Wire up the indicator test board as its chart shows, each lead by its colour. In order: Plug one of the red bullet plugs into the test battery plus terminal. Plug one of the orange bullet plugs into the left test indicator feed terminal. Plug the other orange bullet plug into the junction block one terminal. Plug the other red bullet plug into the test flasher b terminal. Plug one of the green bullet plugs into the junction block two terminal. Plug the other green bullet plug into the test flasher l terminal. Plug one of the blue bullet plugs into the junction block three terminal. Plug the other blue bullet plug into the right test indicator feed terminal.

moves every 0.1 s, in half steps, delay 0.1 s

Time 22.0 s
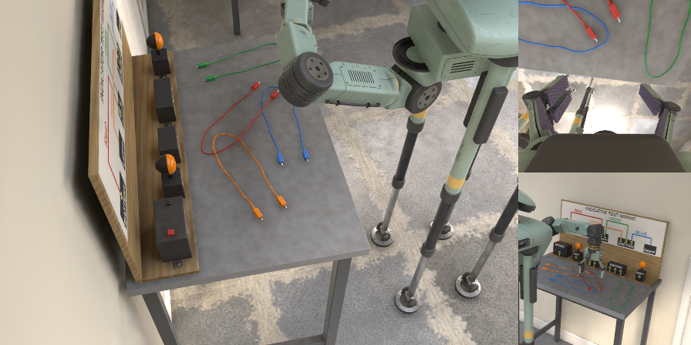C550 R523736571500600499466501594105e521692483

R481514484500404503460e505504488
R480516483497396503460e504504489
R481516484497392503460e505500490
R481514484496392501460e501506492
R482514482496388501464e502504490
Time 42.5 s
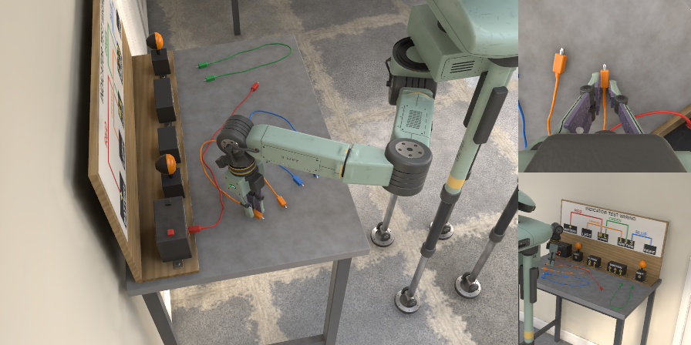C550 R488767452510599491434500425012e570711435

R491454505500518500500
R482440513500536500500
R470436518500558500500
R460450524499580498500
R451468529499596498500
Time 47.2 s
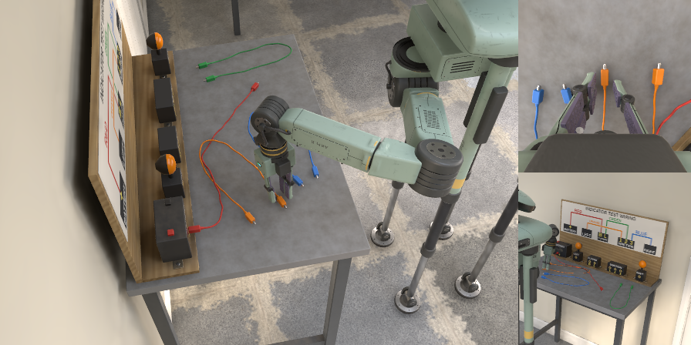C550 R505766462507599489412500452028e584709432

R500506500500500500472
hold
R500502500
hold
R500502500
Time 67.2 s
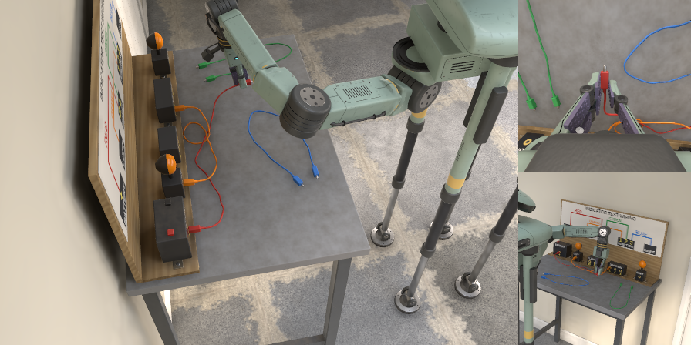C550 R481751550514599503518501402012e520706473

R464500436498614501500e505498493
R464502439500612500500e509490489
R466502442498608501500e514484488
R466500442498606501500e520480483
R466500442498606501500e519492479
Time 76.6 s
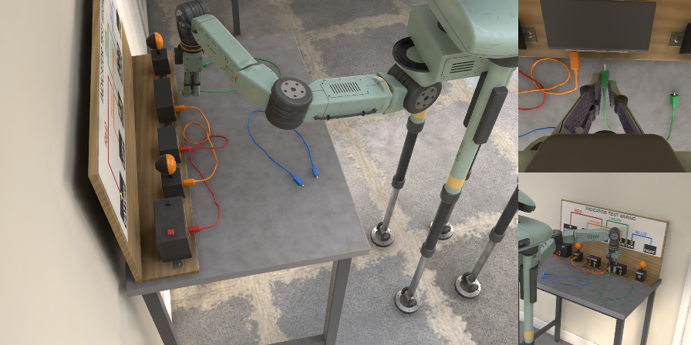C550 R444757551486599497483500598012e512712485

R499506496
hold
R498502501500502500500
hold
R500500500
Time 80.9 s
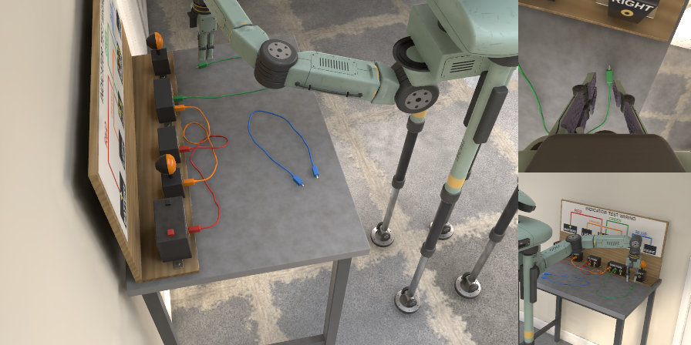C550 R452756593488599495464500593028e505711521

hold
R500502500
hold
hold
hold
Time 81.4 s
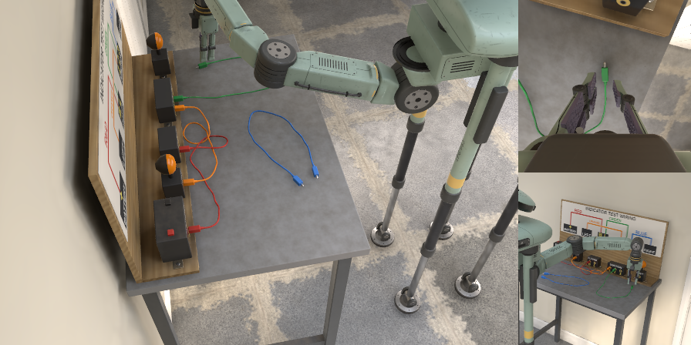C550 R453759596488599495463500593028e505712522

R500502500500498500500
R498508501
R500520503500496500500
R501532502500494500500
R500536500500494500500
R499532498
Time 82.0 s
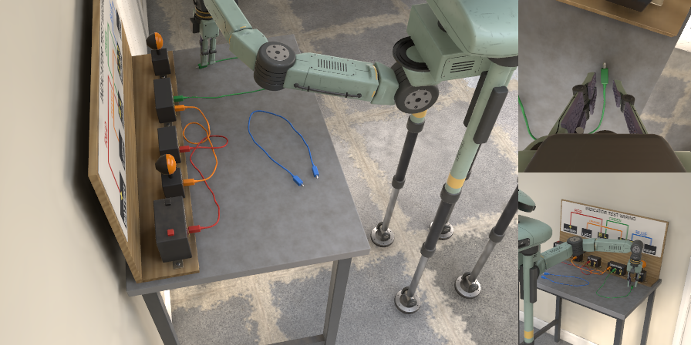C550 R453764596488599494459500591028e505714522

R500520500
R500506500500500500472
R500500500
R500502500
R500504500
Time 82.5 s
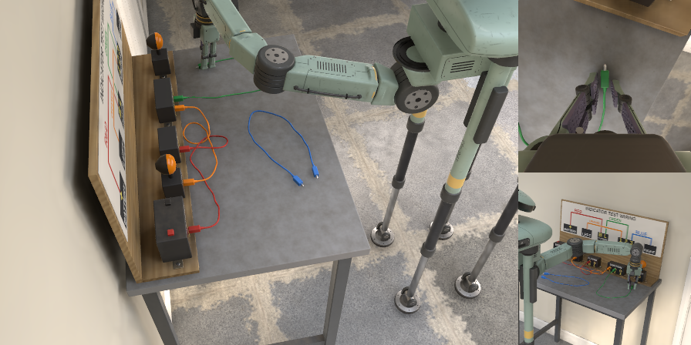C550 R452768596488599494458500591018e504716521

hold
hold
R500496500
R502490499
R499470490
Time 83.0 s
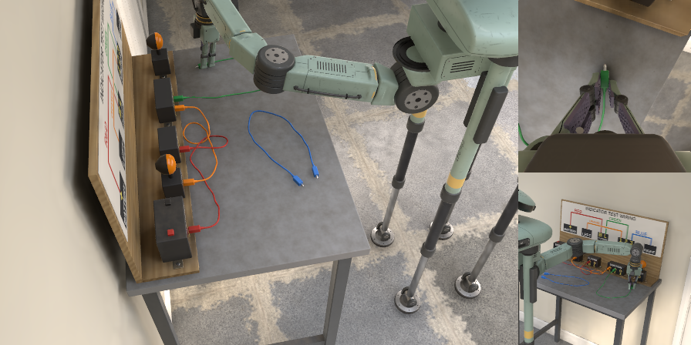C550 R452768596488599494458500591012e504716521

R498448476
R497434447500504500500
R499436419500508500500
R498452393500510500500
R497472376500512500500e518494395
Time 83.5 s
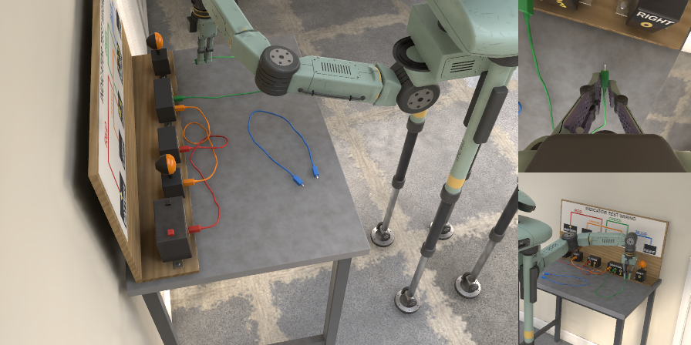C550 R452753582487599495462500593012e506709512

R495488368500512500500e524506390
R495496368499512498500
R496500364499512498500
R496502364500512500500
R495506359498512501500
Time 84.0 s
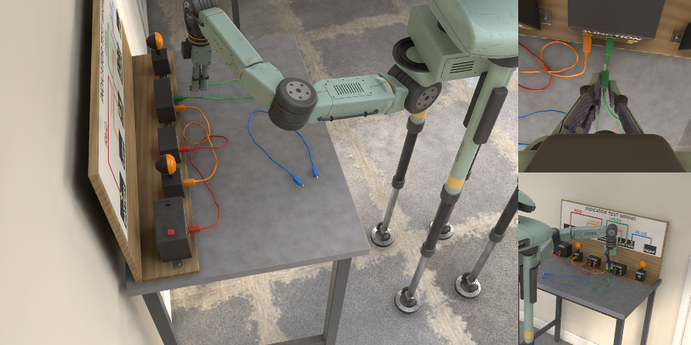C550 R451751546486599497473499596012e514709483

R496510366497512500500
R497522379499510498500
R497530398500508500500
R497534426498506501500
R499530456498504501500
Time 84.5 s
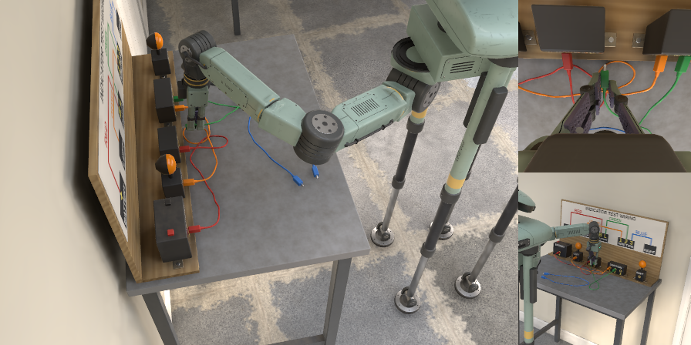C550 R450756514485599498482499598012e527714460

R499518480
R499508493
hold
hold
hold
R494500500
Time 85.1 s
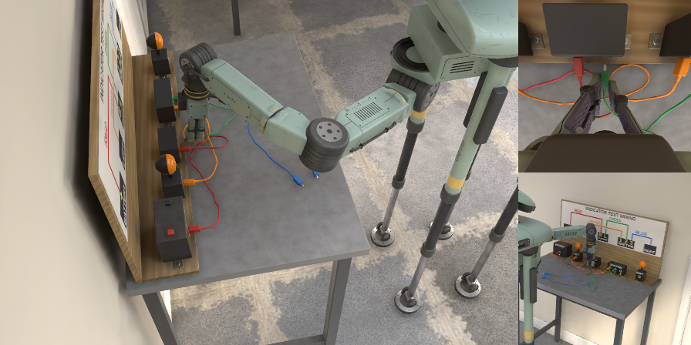C550 R450759510485599498484500599012e530717457

R487500498
R483500496
R482500497
R480500496
R479500494
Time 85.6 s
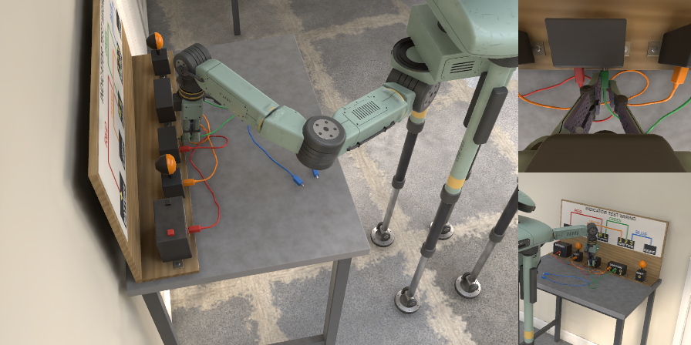C550 R447759509485599498484500599012e528717459

R480500496
R480502496
hold
R486502496
hold
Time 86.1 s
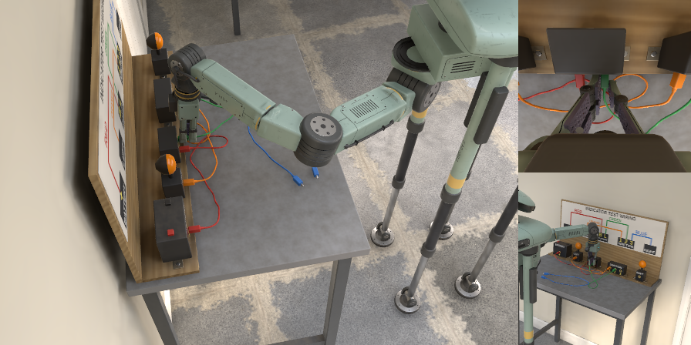C550 R445759509487599498484500599012e527717461

hold
R496502498
R504502499
hold
hold
R503500500499500498516
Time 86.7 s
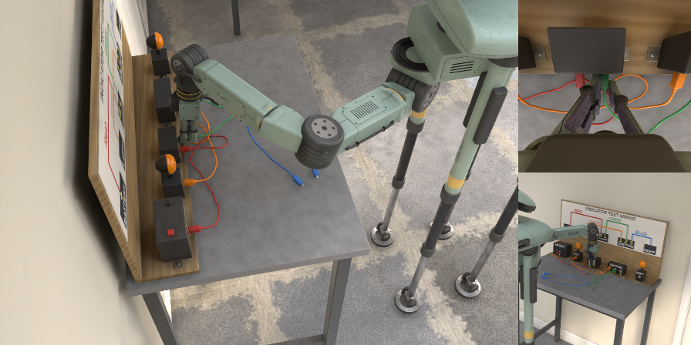C550 R445759509484599498484500599012e528716459

hold
hold
hold
hold
hold
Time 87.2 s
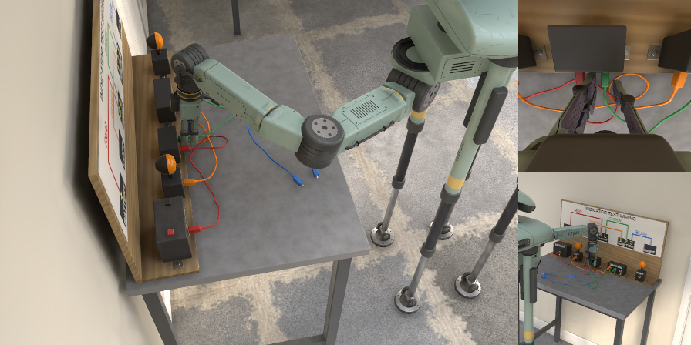C550 R446759509485599497484500599028e528716459

hold
R500496500
R503490497500498500500
R516476491500488500500
R534464484500474500500
R562462474502450499500e536480469
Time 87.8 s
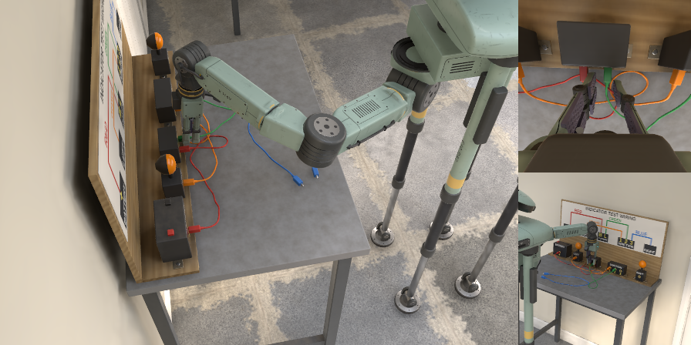C550 R448756508485599496477500597028e529715459

R587472463502430499500
R610484450502412499500e581454447
R623494444502402499500e596444446
R629500442500398497500e600456451
R626502445503400497500e600472457
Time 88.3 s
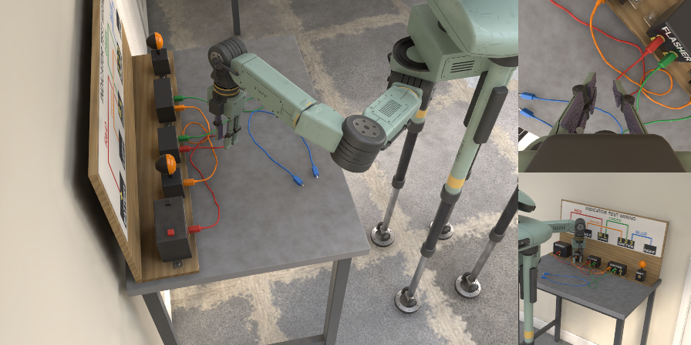C550 R475751496491599488417499556028e546705447

R625504446503402497500e607476461
R628508446503400497500
R620518450502406496500e609494470
R600530457502420496500e591512474
R571534469503442497500
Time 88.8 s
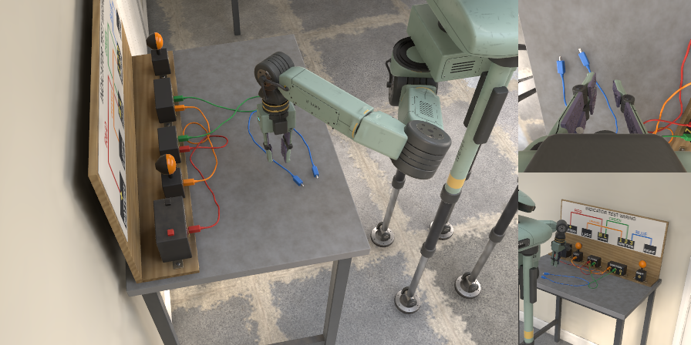C550 R508754482503599487404499471028e576700437

R544530481502464499500
R520520493500484497500
R506510498500494497500
R502504499
hold
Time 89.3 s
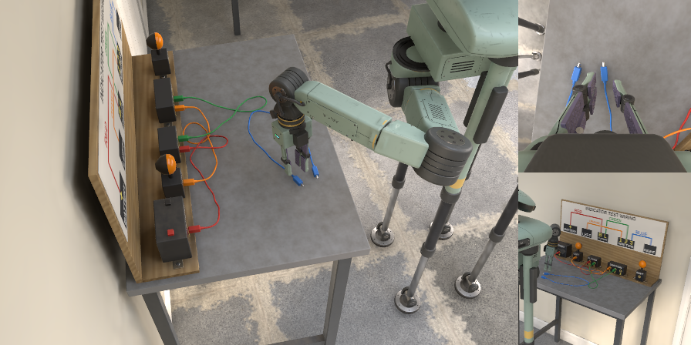C550 R516759478507599489414500449028e587702434

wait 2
R500502500500498500500
R500508500500496500500
R502520499500492500500
R500530497500490500500
R500536497500492500500
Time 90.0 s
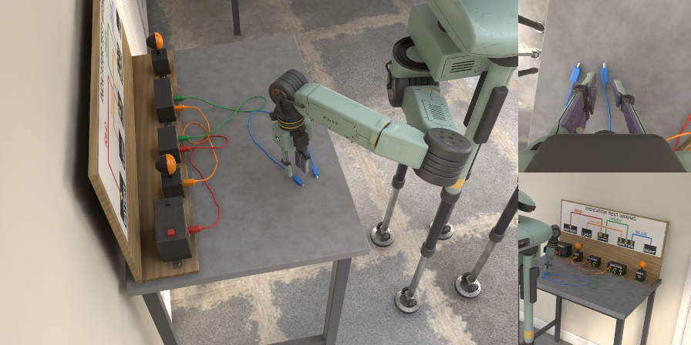C550 R516761478507599489416500447028e587703434

R500532500500494500500
R500520500
R500506500498500501472
R500502500
R500504500
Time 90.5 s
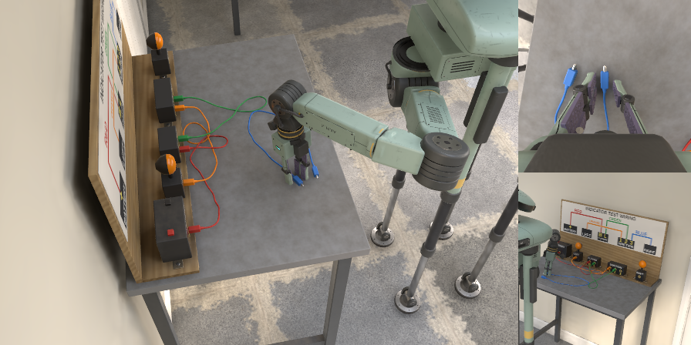C550 R516768478508599489418500443028e586705433

hold
hold
hold
hold
hold
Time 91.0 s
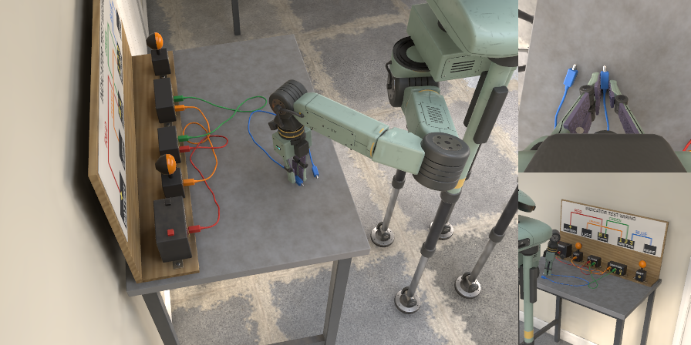C550 R517768478508599489418500443012e586705433

R499498498
R497490500
R492470507500504500500
R486452517500512500500
R469440534500526500500
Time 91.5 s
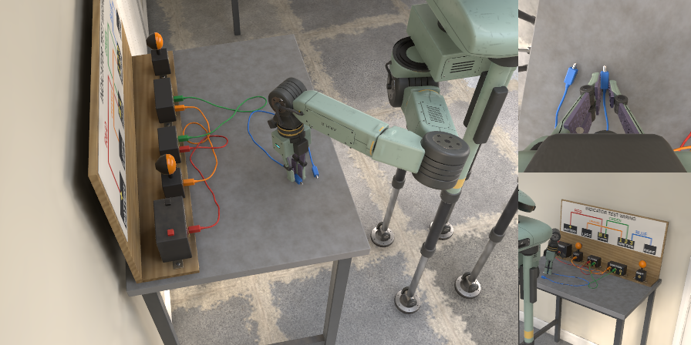C550 R516765478507599489417500444012e586704434

R451438553502538499500
R433452573499552498500
R419468590500564500500
R412484597500568500500
R410496598498570501500
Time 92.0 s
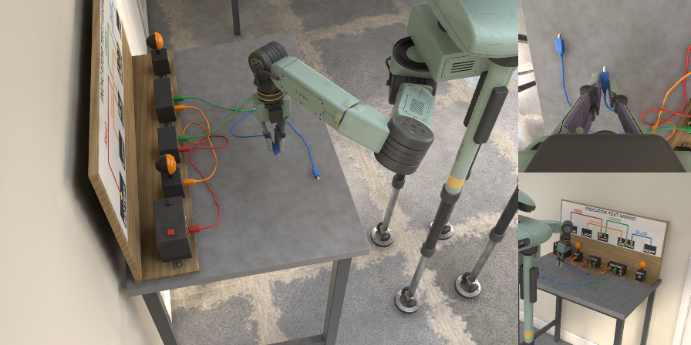C550 R501751495503599487402501481012e564698440

R412500597500570503500
R412500597500568503500
R413502593500566503500
R413502595501568502500
R410502598501570502500
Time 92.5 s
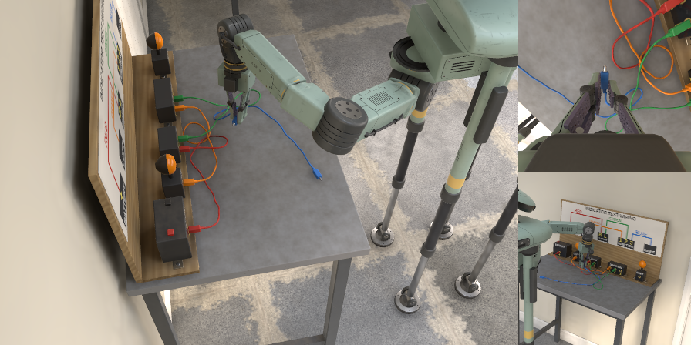C550 R477750521495599487410501543012e535701458

R409502599501572504500
R407508601501572504500
R412514597501568504500
R423524585500560503500
R435534569500552503500
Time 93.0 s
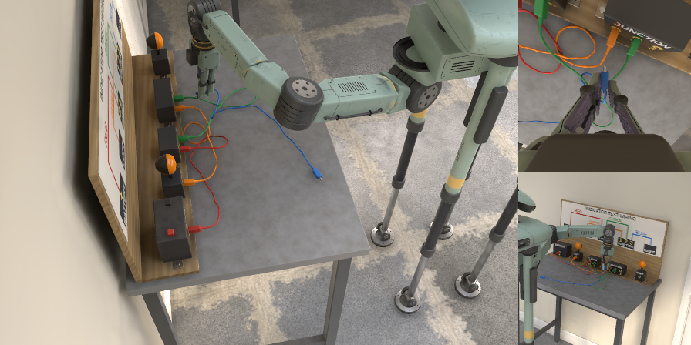C550 R453752547488599493455501589012e516706481

R454534547501536504500
R472530526501520504500
R485518510501510502500
R494510502
R499504498
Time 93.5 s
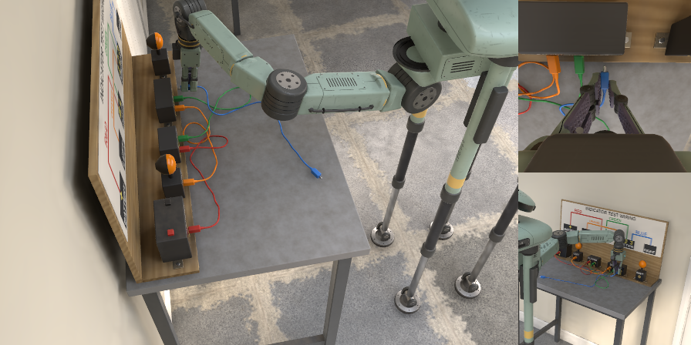C550 R442759559485599497484500599012e509711493

hold
hold
hold
R492500497
R483500496
R480502496
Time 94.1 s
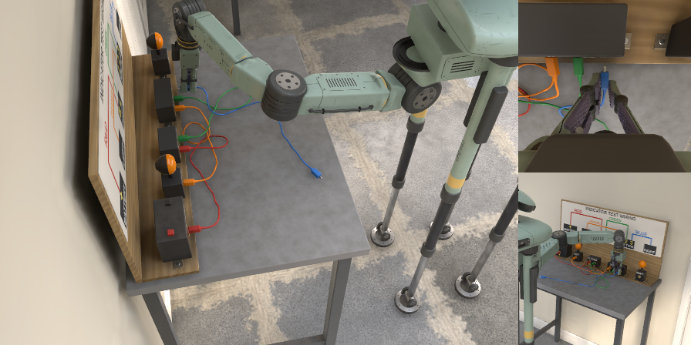C550 R442759559485599498484500599012e509712493

R480500498
R480500498500500503500
R479502497
R479502497
R479502497
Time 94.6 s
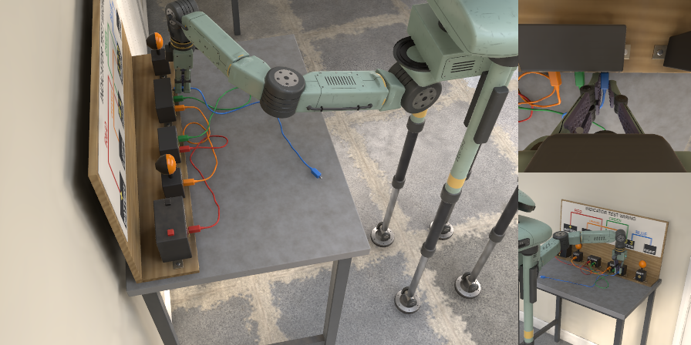C550 R437759558486599497484500599012e508712496

hold
R486502496
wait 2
R496502498
R503502500
R506502500
